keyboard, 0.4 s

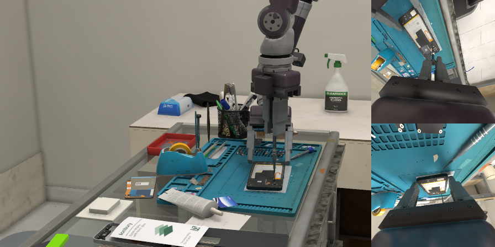R 177 459 1356, -12 80 -59, 98 0 -19, 74. L 173 353 1234, -1 100 0, 62 1 -79, 14. Base. Camera 486, -1 26 96, 100 3 0

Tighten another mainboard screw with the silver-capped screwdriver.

R> x6 L> d1 q48 x14
